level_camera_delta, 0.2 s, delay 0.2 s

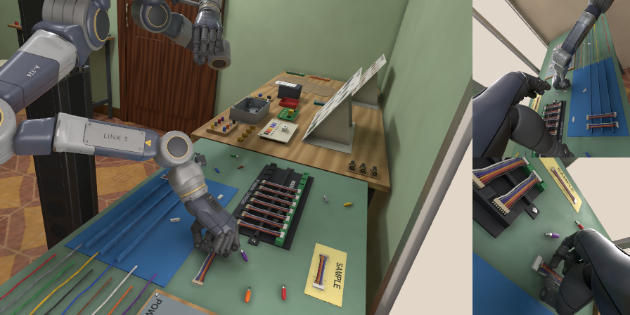R 12 491 530, -5 98 -20, 96 -1 -28, 3, tips 18 33 106, 19 58 108, 7 45 64, -10 43 57, -21 41 52. L -81 172 934, 1 97 -26, -5 26 96, 96, tips 15 12 123, 21 -106 124, 4 -106 125, -13 -107 122, -28 -104 102. Base. Camera 490, 5 44 90, 99 -12 0

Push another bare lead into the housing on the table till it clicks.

R500499503500500500497t500503498i501496498m500500500r500500499l500500500 L500500500500500500500
